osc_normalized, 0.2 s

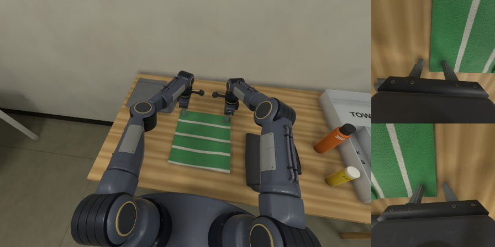R 657 -139 14, -7 1 -100, 100 -5 -7, 50. L 669 101 14, -7 0 -100, -100 5 7, 50. Base. Head 8 55. Camera 46 10 781, 57 8 -82, 14 -99 0

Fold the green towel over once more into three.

[-0.007, 0.000, 0.000, 0.000, 0.000, 0.000, 0.20, -0.007, -0.001, -0.001, 0.000, 0.000, 0.000, 0.21, 0.000, 0.000, 0.000, 0.000, 0.000]
